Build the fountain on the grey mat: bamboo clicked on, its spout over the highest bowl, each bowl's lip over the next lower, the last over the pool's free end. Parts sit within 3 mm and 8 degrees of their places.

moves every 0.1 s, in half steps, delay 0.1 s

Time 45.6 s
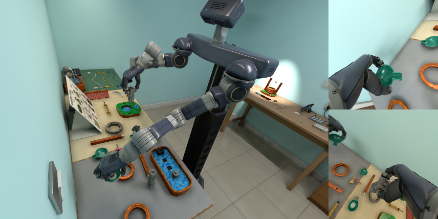C533 R467598445500600501413500451028t516524624i524567625m506567626r490542557l478541552e465586519 L467644350500600500600500505060t516492624i524416626m506417626r490459558l478458552e530613412

L529498509500536500500e498498478
L531498510503536499500
L532500513503538499500
L533500514500538500500
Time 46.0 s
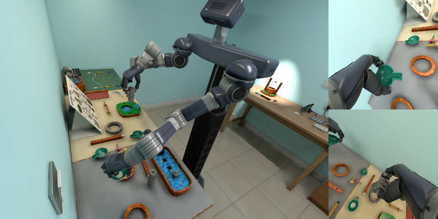C533 R467598445500600501413500451028t516524624i524567625m506567626r490542557l478541552e465586519 L473644352500600501597500477060t516492624i524416626m506417626r490459558l478458552e530613407

L536498513500538500500
L538498514500538500500
L540500515503536499500
L541500516503536499500
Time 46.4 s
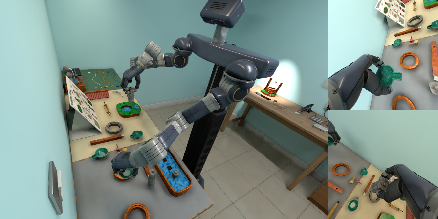C533 R467598445500600501413500451028t516524624i524567625m506567626r490542557l478541552e465586519 L480644355500600500587500450060t516492624i524416626m506417626r490459558l478458552e532615404

L542498519500538500500
L540496515500536500500
L529492502497524501500e533524461
L520496505500514500500e567544441
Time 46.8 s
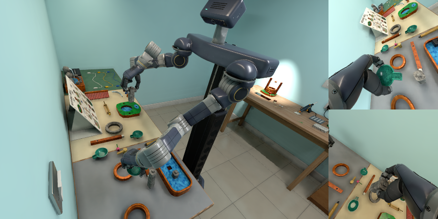C533 R467598445500600501413500451028t516524624i524567625m506567626r490542557l478541552e465586519 L488644358500600500570500429060t516492624i524416626m506417626r490459558l478458552e536618399

L520504513504512497500e569538447
L517504514503512499500e546520464
L516502509502510501500e531512474
L514500508502510501500e527508472
